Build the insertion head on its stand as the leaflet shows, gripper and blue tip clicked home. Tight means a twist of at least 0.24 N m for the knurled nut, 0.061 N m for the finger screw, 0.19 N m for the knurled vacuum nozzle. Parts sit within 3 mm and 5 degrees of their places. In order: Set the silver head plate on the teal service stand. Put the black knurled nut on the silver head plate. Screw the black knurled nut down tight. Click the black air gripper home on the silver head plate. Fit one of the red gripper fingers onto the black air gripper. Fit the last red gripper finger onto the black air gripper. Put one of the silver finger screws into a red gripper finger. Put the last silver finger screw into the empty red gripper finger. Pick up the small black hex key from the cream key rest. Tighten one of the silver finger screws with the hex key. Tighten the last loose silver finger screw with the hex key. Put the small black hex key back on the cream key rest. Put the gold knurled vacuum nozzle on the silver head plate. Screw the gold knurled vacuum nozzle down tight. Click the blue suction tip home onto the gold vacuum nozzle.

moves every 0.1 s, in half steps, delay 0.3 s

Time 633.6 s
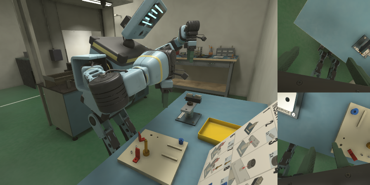C520 R521575400501600500505500400038e467536343 L584539500500600500485500401110e574515570

R427524439499474502500e383508488
R442540453500480500500e405516499
R460554469500486500500
R480558483499492502500
R492552493
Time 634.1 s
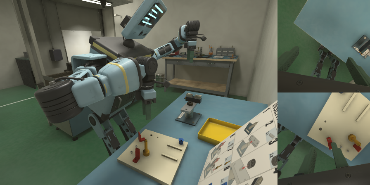C520 R500581383501600500530500405036e436539338 L584539500500600500485500401110e574515570

R499530497
R498510499
hold
hold
R502514501
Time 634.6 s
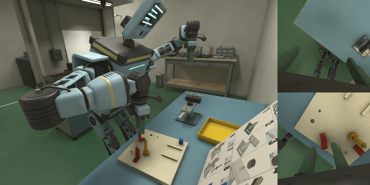C520 R496593380500600500535500406036e430543339 L584539500500600500485500401110e574515570

R502526501500498500500
R500528500
R498526499
R500526500
R500522500
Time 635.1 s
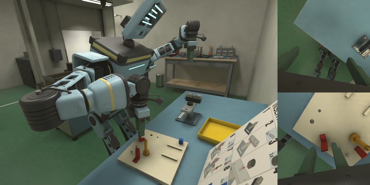C520 R496597380500600500536500407036e430544339 L584539500500600500485500401110e574515570

R501512498
R501504498
hold
hold
R500500500500500500493
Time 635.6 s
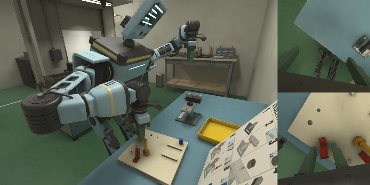C520 R496602380500600500536500407036e430546339 L584539500500600500485500401110e574515570

hold
R500500500500500500493
hold
R500500500500500500493
hold
R500500500500500500493
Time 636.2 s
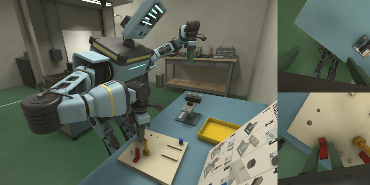C520 R496602380500600500536500407024e430546339 L584539500500600500485500401110e574515570

hold
hold
hold
R502470504500502500494
R509442508500504500500
R529430522500510500500e548476494
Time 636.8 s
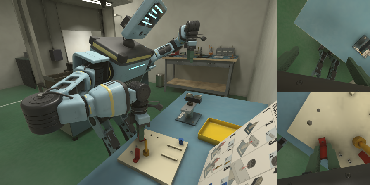C520 R496602380500600500536500407016e430546339 L584539500500600500485500401110e574515570

R550432537500516500500e580476495
R566446549500522500500
R575462557500524500500
R579470559500526500500
R580472560500528500500
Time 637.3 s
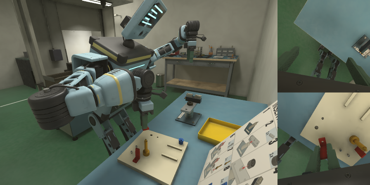C520 R504586386500600500527499404015e446541339 L584539500500600500485500401110e574515570

R580472560501528498500
R579472559501526498500e595480541
R579472559500526500500e590474548
R579472562500528500500e586460554
R580472560501528498500e577450558
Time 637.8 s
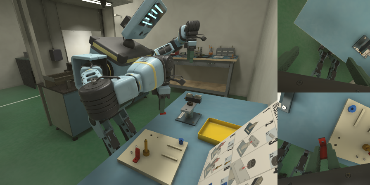C520 R525578402500600500501500400015e477537347 L584539500500600500485500401110e574515570

R579472559501526498500e570458561
R579470559501526498500
R579472559500528500500
R579470559500528500500
R580472560501526498500
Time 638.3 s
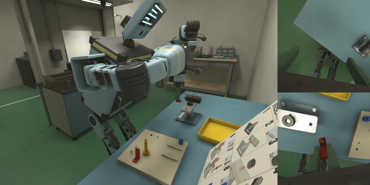C520 R547570419499600500475500403015e498527364 L584539500500600500485500401110e574515570

R579474559499526497500
R576482555498526499500
R565506546500522500500
R549534534501516498500
R526550518
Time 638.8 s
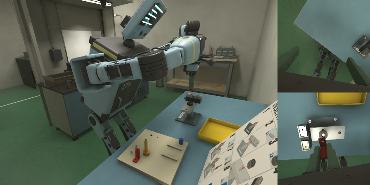C520 R569563435499600500451499413015e514521387 L584539500500600500485500401110e574515570

R509548505501502498500
R503530499
hold
R500502500
hold
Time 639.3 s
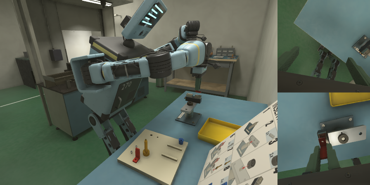C520 R578572442500600500442500418015e517526394 L584539500500600500485500401110e574515570

hold
R498504499500502500500
R498508499
R500510500
R500508500
R500508500
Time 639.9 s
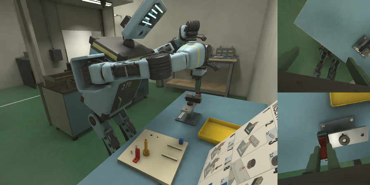C520 R578573441500600500442500419015e517527394 L584539500500600500485500401110e574515570

R500506500
R500506500
R500506500
hold
hold
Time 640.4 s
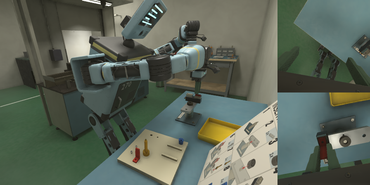C520 R578575441500600500442500419015e517528394 L584539500500600500485500401110e574515570

R500502500500500500512
hold
hold
hold
hold
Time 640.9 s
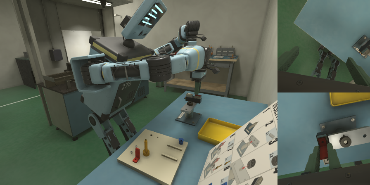C520 R578576442500600500442500419027e517528394 L584539500500600500485500401110e574515570

hold
R500470500
R499438497
R488418488500494500500
R473422475500486500500
R453452450500474500500
R435490433500464500500
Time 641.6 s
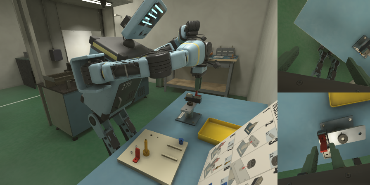C520 R577565440500600500443500418027e516523394 L584539500500600500485500401110e574515570

R429512424500460500500e447500405
R428518426500460500503e438494409
R427520428500460500500e437502418
R428520426499460502500
R427522423499460502500
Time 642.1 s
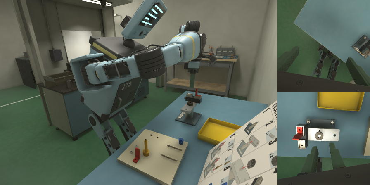C520 R560561423501600500472500404030e504520372 L584539500500600500485500401110e574515570

R427522423500460500500
R428522426502460501500
R429520429501462503500
R428520426499462502500
R428520426500460500500
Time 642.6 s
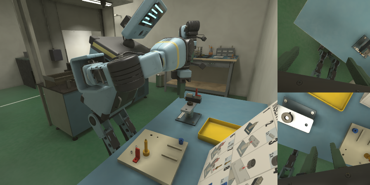C520 R540566403501600500510500400030e483525352 L584539500500600500485500401110e574515570

R428520426500460500500
R428520426500460500503e401516471
R430520427499462502500e400512477
R430520427499462502500e395514484
R428520426500460500500e396514494
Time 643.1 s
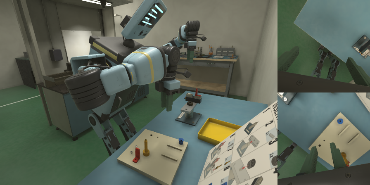C520 R521572383501600500546500411033e457531340 L584539500500600500485500401110e574515570

R428520426500460500500e397510501
R431526428500462500500
R437530434500464500500
R451542449499472502500
R467554466499482502500
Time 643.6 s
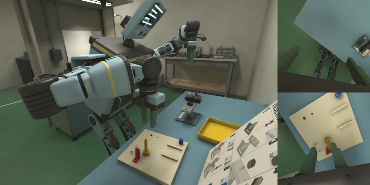C520 R501578362501600500575500434033e428535339 L584539500500600500485500401110e574515570

R483558482500490500500
R492552493
R498532499
hold
hold
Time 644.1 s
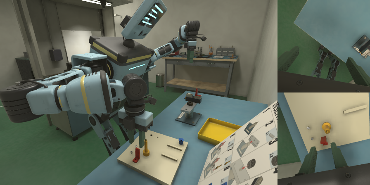C520 R493592354500600501584500446033e416539341 L584539500500600500485500401110e574515570

hold
R501514498500498500500
R501526498499496502500
R501530498
R500526500498498499500
R500524500
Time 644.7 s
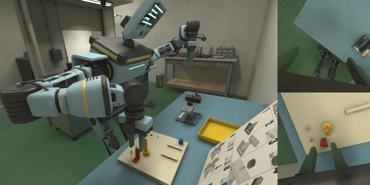C520 R493595354500600500585500447033e417540341 L584539500500600500485500401110e574515570

R500522500
R500514500
hold
hold
R500500500500500500493
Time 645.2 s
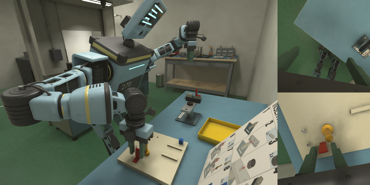C520 R493602354500600500586500448033e417541341 L584539500500600500485500401110e574515570

hold
hold
R500500500500500500493
hold
R500500500500500500493
hold
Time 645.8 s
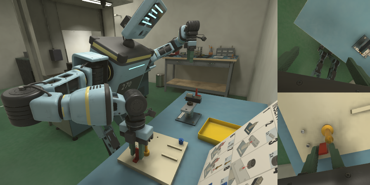C520 R493602354500600500586500448020e417541341 L584539500500600500485500401110e574515570

R500500500500500500494
hold
R500500500500500500494
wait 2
R502468501
R504434505500502500500
R511414513500508500500
R521408524502512501500e533476492
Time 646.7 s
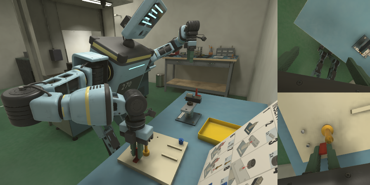C520 R493601354500600500586500448015e417540341 L584539500500600500485500401110e574515570

R535414540502520501500
R545426553500526500500
R554446565500532500500
R562462572502538501500
R566476577502540501500e604478502
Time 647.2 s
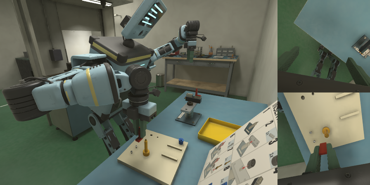C520 R499578361500600500578500438015e428535339 L584539500500600500485500401110e574514570

R569484579500540500500
R566486580500540500500
R566486580500540500500
R566488580500542500500
R568488581500542500500e596474539
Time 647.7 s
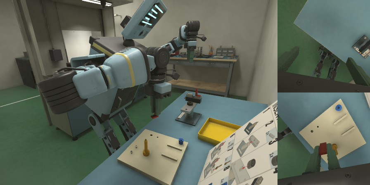C520 R516570381500600500551500414015e456530340 L584539500500600500485500401110e574515570

R566488580501540498500
R567486578501540498500
R567488578500542500500
R566486580500542500500
R566488580500540500500
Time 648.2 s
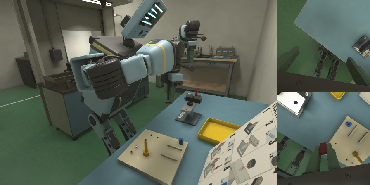C520 R535566403499600500515500401015e483524352 L584539500500600500485500401110e574514570

R566488580498540499500
R566488580499540497500
R566488580501540498500
R566490577500540500500
R563496573500538500500
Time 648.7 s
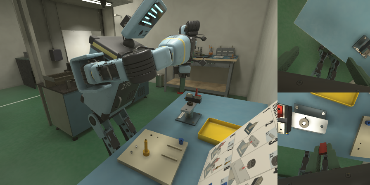C520 R553563425499600499476499403015e503519371 L584539500500600500485500401110e574514570

R552518562501530498500
R539542544501522498500
R520554521501512498500
R508550507
R502532501500502500500
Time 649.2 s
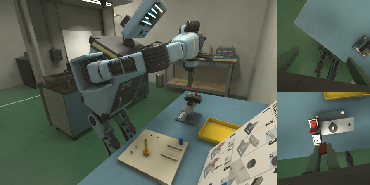C520 R569564445499600500445500416015e515519392 L584539500500600500485500401110e574514570

hold
hold
hold
R498504499
R499508497
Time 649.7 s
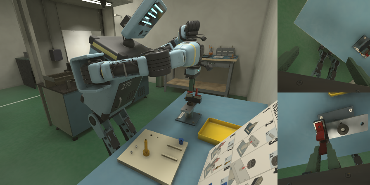C520 R571573447499600500442500419015e516523393 L584539500500600500485500401110e574514570

R501510498
R500508500
R500508500
R500506500
R500506500
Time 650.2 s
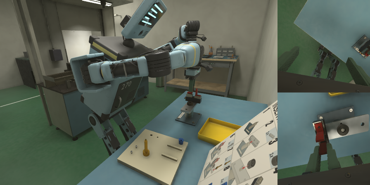C520 R571574446499600500442500419015e516524392 L584539500500600500485500401110e574514571

R500506500
hold
R500502500
R500500500
hold
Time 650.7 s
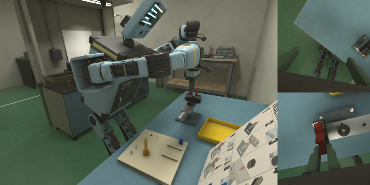C520 R571576446499600500442500419015e516525392 L584539500500600500485500401110e574514571

R500500500500500500512
hold
hold
hold
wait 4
R500470500
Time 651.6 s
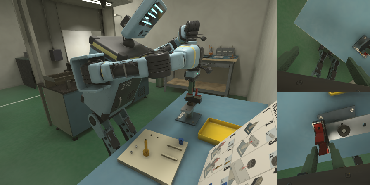C520 R571576446499600500442500419027e516525392 L584539500500600500485500401110e574514571

R498440499
R487422487
R473424472500498500500
R453456450
R437496434500498500500e456494415
R430518427500498500500e447504410
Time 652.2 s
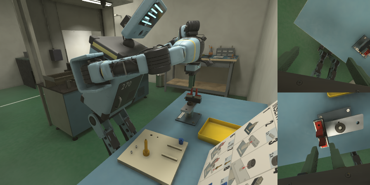C520 R569563444500600500442500419027e513517389 L584539500500600500485500401110e574514571

R428524426
R430528427499498502500
R430528427
R428528426499498502500
R428528426500498500500
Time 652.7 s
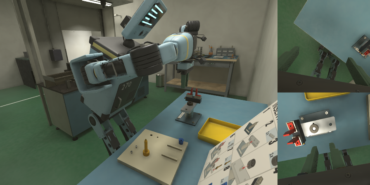C520 R551563426500600500443500418027e499518366 L584539500500600500485500401110e574515570

R430528427500498500500
R430528427499498502500
R430528427499498502500e410516452
R430528427499498502497
R429526429
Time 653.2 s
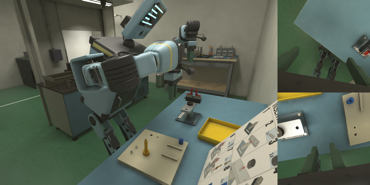C520 R532571406501600500445500416027e477525348 L584539500500600500485500401110e574515570

R429528429502498501500
R430526427500498500500
R430526427499498502500
R430524427499498502500
R429526429500498500500
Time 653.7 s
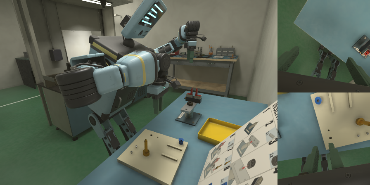C520 R512578386500600500447501415024e448531339 L584539500500600500485500401110e574514571

R434530432
R439536438500498500500
R453548450
R469558467
R483560482
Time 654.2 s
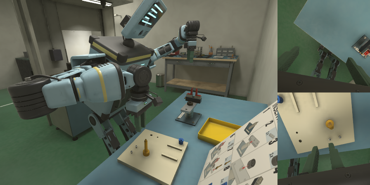C520 R494586367500600500448501414024e418536341 L584539500500600500485500401110e574514571

R494552494497500501500
R498530499
hold
R500500500
hold
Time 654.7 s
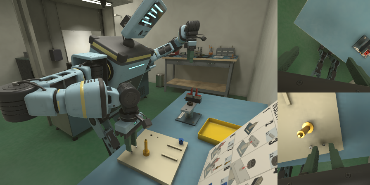C520 R487600361500600500449500414024e413539342 L584539500500600500485500401110e574514571

hold
R500506500
R500510500
R500514500
R502514501
R502512501
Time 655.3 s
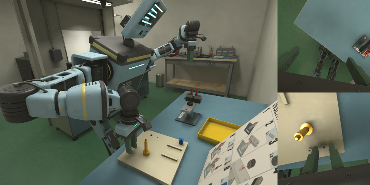C520 R487602361500600500449500414024e413539342 L584539500500600500485500401110e574514571

R500508500
hold
R500502500
hold
hold
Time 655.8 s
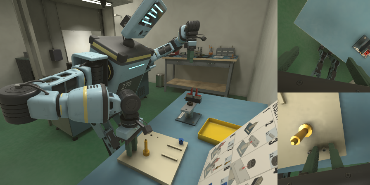C520 R488604361500600500449500414024e413540342 L584539500500600500485500401110e574514571

R500500500500500500496
hold
R500500500500500500496
hold
R500500500500500500496
hold
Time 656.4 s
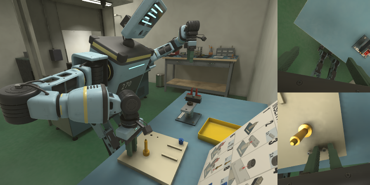C520 R488605361500600500449500414016e413540342 L584539500500600500485500401110e574514571

R500500500500500500497
hold
R500500500500500500497
hold
hold
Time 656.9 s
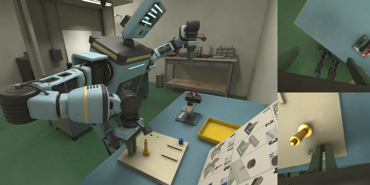C520 R488605361500600500449500414009e413540342 L584539500500600500485500401110e574514571

hold
R502468501
R508436507
R526424523e532482489
R548428541502500501500e567478482
R567444555
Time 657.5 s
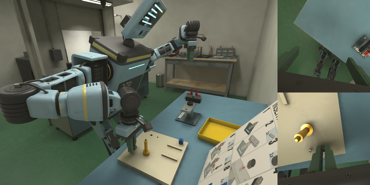C520 R488598361500600499449500414007e413538342 L584539500500600500485500401110e574514571

R578464564500502500500
R582474568
R583474571500502500500
R581472570e615476511
R582472568501502498500
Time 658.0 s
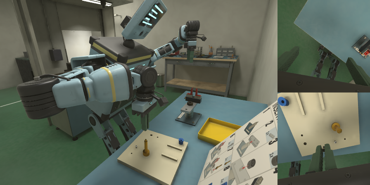C520 R506584376500600499448499415007e439534338 L584539500500600500485500401110e574515570

R582474568501504498500
R581476570
R582472568
R581472567500502500500e596474553
R580474569
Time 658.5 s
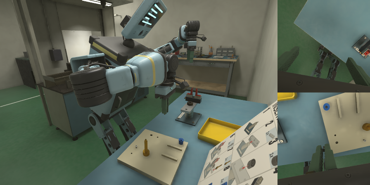C520 R529577395500600500446500416007e471528345 L584539500500600500485500401110e574514570

R580474569501502498500
R581474567
R581474567501502498500
R582472568
R582472568500502500500
